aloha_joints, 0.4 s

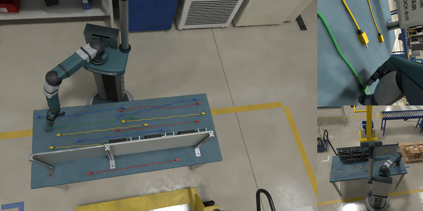R joints 35 82 86 -29 -53, 526 -353 896, -7 -54 -84, 99 8 -13, 13, tips 15 27 124, 15 68 125, 6 43 69. Torso joints 936. Base. Camera 970 397 2802, -38 5 -92, -13 98 11
[0.618, 1.424, 1.501, -0.508, -0.929, 0.14, 0.015, 0.027, 0.124, 0.015, 0.068, 0.125, 0.006, 0.043, 0.069, 0.936, 0.000, 0.000, 0.000]

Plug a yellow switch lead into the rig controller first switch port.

[0.606, 1.361, 1.574, -0.519, -0.930, 0.13, 0.015, 0.027, 0.124, 0.015, 0.068, 0.126, 0.007, 0.043, 0.074, 0.936, 0.000, 0.000, 0.000]
